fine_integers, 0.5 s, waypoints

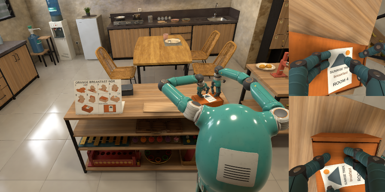R 620 62 896, 1 1 -100, -85 -52 -1, 27, tips 0 -22 145, 12 22 146, -12 22 147. L 584 150 907, 44 -26 -86, 47 -75 46, 28, tips 0 24 145, 12 -20 146, -12 -23 147. Base. Camera -890 245 1813, 80 25 -54, 26 -96 -6
61954,6223,89572,-27285,15352,-58,2667,0,-2168,14476,1152,2200,14609,-1151,2218,14659,58365,15027,90724,25732,8195,4864,2806,0,2353,14549,1152,-2033,14607,-1152,-2294,14671,0,0,0

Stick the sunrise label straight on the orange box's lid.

61950,6279,88473,-27395,15375,95,4143,0,-3650,14866,1151,2213,14603,-1151,2247,14642,58091,14297,90697,25947,8622,3314,2626,0,2322,14586,1151,-1821,14606,-1152,-2183,14663,2,11,5
